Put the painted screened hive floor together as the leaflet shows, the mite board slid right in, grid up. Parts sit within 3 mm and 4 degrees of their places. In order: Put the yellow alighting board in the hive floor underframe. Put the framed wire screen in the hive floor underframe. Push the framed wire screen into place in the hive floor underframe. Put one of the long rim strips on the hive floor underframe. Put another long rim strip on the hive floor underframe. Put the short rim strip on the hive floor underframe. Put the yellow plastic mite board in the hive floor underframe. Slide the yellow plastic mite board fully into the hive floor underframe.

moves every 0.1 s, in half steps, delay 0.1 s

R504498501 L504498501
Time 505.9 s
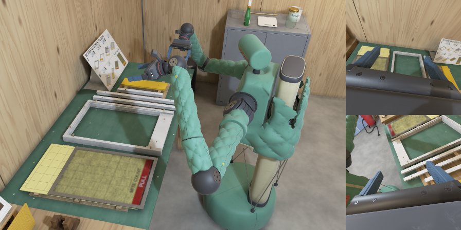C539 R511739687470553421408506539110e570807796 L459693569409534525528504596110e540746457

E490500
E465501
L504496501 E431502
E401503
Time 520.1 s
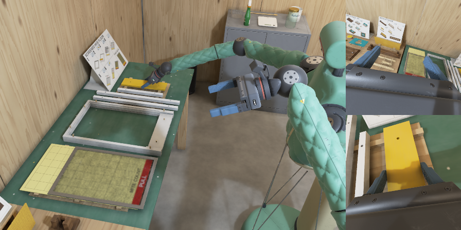C539 R456806720427567514519500598083e615726708 L530634433406534504506504600110e632688342

R504446493500498500500
R505436480500494500500
R511442456500484500500
R518464431500474500500e508482506
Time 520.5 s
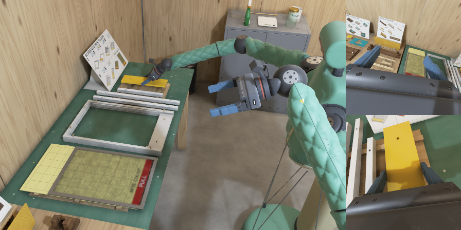C539 R456797719427567513517500598083e618722710 L530634433406534505506504600110e632689342

R520482410500466500500e507490504
R522490399498462500500e505498503
R527496394498460500500e507506502
R527494396499460502500e502514500
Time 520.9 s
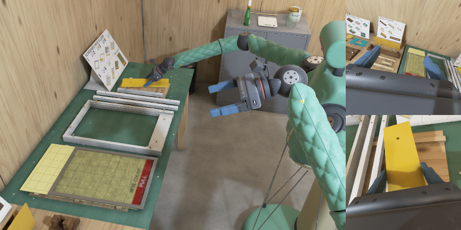C539 R460793701426567497495500600083e622719713 L530634433406534505506504600110e631689342

R528494392500458500500e499520496
R528496392500458500500e492520494
R528496394498460500500
R529498396498460500500
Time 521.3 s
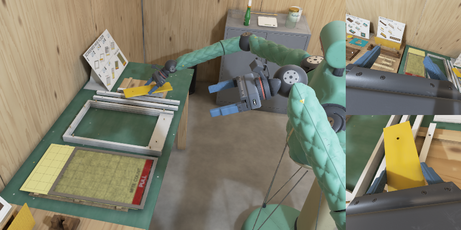C539 R465792679430567475466500594083e624720714 L530634433406534505506504600110e631689342

R529496396500460500500
R530496391500458500500
R528494394498460500500
R529496397498460500500
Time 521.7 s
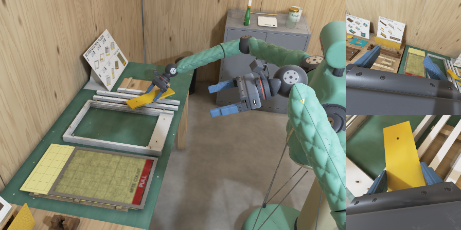C539 R471792657440567457441500581083e623725713 L530634433406534504506504600110e632689342

R531496397500460500500
R532496399500460500500e465522476
R531494397498460500500e460520473
R532496399498460500500e457524470
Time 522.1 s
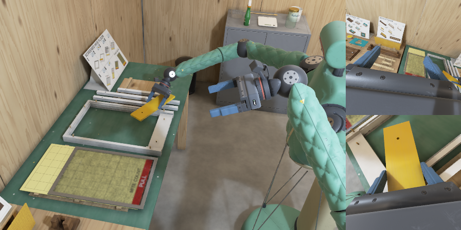C539 R477792636455567441420500561083e619729710 L530634433406535504506504600110e631689342

R532496401500460500500e455520468
R533496403500462500500
R532500407500464500500
R529508418500470500500
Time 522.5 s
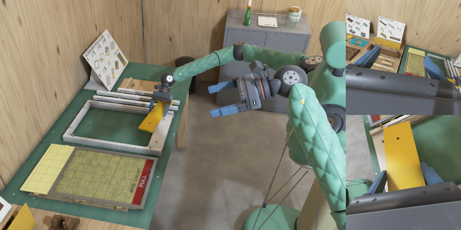C539 R484792614474567431406500535083e612733704 L530634433406535504506504600110e632689342

R523520430500480500500
R517530444498490500500
R511530464
R508520482
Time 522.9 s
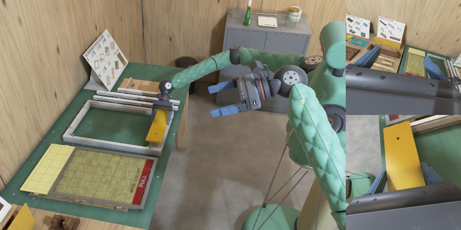C539 R488796599485567427402500520083e606737699 L530634433406534505506504600110e632688342

R506510492
hold
R502496500
hold
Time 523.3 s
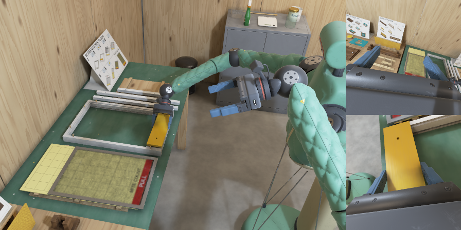C539 R489800596485567427402500520083e605739698 L530634433406534504506504600110e632688342

hold
hold
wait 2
R503496503
R503496505
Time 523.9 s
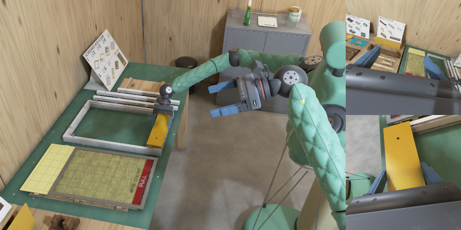C539 R489800596485567427402500520083e605739698 L530634433406534504506504600110e632688342

hold
hold
hold
R502498501
R500500502
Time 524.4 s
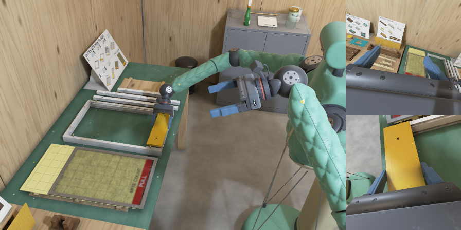C539 R489800596485567427402500520083e606739698 L530634433406534505506504600110e632688342

R500504502
R500506502
R502508501
R502506501
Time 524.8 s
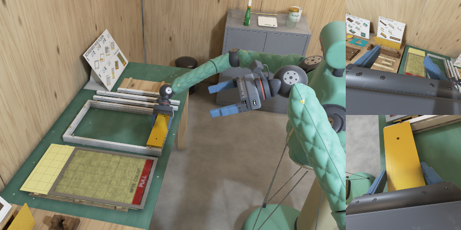C539 R489801596485567427402500520083e605740698 L530634433406534505506504600110e632688342

R502506501
R502508501
R502506501
R502506501
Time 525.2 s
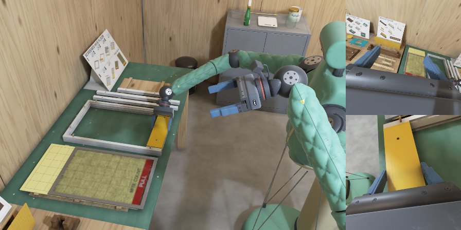C539 R489804596485567427402500520083e605741697 L530634433406534505506504600110e632688342

R502504501
hold
hold
hold
R502500501
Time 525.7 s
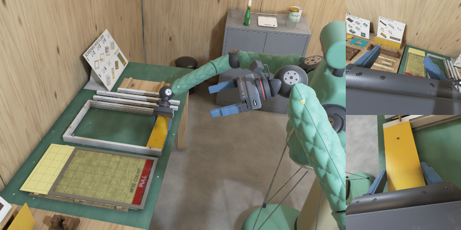C539 R489804596485566427402500520083e605741697 L530634433406534505506504600110e632688342

R502494501
R502486501
R504478501e489488497
R504476501500500500500
R502480501
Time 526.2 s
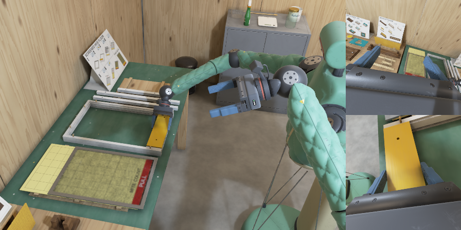C539 R489802596485567427402500520083e605740698 L530634433406535504506504600110e632688342

hold
R502494501
hold
hold
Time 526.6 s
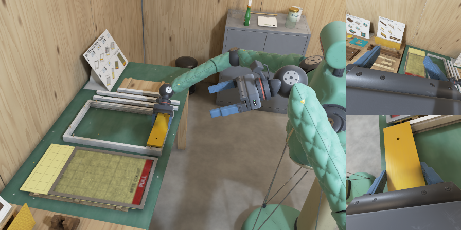C539 R489800596485567427402500520083e605738698 L530634433406534505506504600110e632688342

hold
R502498501
R502500501
R502504501
R502506501
R502506501
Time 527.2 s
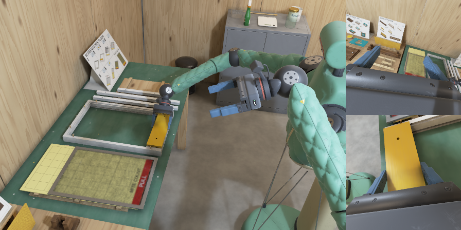C539 R489801596485567427402500520083e605739698 L530634433406534505506504600110e632688342

R500506502
R502506501
R502508501
R502506501
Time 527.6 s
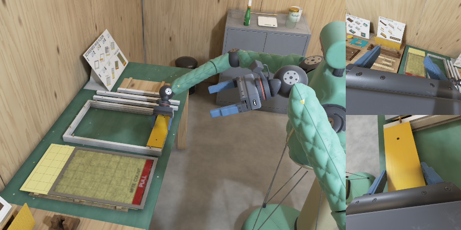C539 R489803596485567427402500520083e605740697 L530634433406534505506504600110e632688342

R502506501
hold
hold
hold
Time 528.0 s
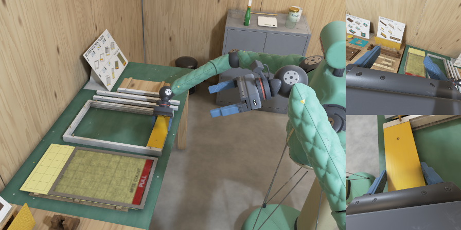C539 R489804596486566427402501520083e605741697 L530634433406534505506504600110e632688342

R502500501
R502496501
R502486501
R502478501
R502476500
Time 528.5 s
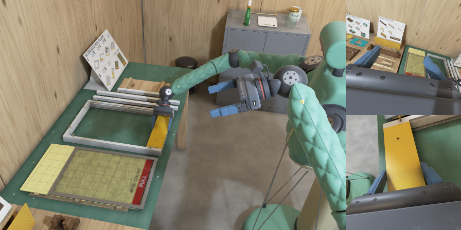C539 R489803596485567427402500520083e605740697 L530634433406535504506504600110e632688342

R502482500
R502488501
hold
hold
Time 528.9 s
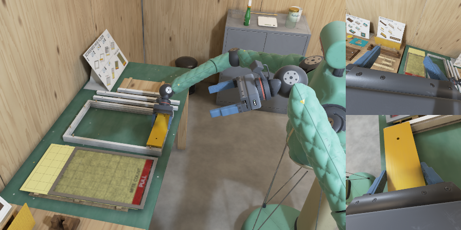C539 R489800596485567427402500520083e605739698 L530634433406534505506504600110e632688342

R502496501
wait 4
R502498501
R502502501
R502506501
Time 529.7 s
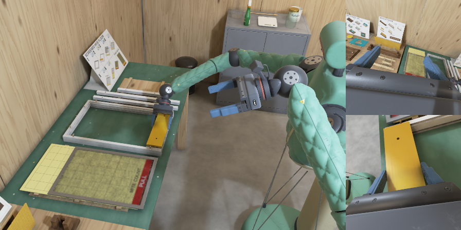C539 R489800596485567427402500520083e605739698 L530634433406534505506504600110e632688342

R502508501
R502506501
R502506501
R502506501
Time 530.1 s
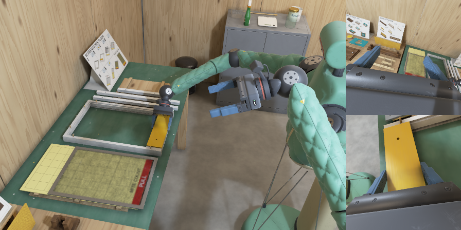C539 R489803596485567427402500520083e605740698 L530634433406534505506504600110e632688342

R502506501
R502506501
hold
hold
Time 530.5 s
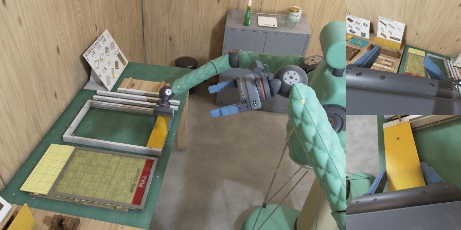C539 R489804596485566427402500520083e605741697 L530634433406534505506504600110e632688342

hold
R502500501
R502494501
R502486501
R504478501
R504478501
